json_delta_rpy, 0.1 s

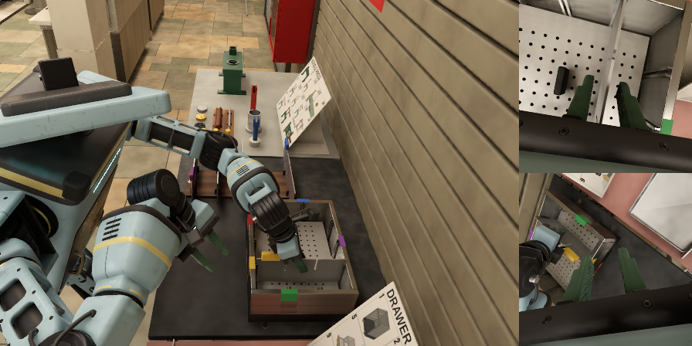R 428 -167 292, 53 5 -84, -52 -76 -38, 33. L 631 -18 130, 47 5 -88, 11 -99 0, 31. Base. Camera 505 -709 938, -1 79 -61, 100 6 7

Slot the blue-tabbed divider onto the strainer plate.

{"left": {"position": {"x": 0.0, "y": 0.0, "z": 9.9}, "grip": 0.30}}
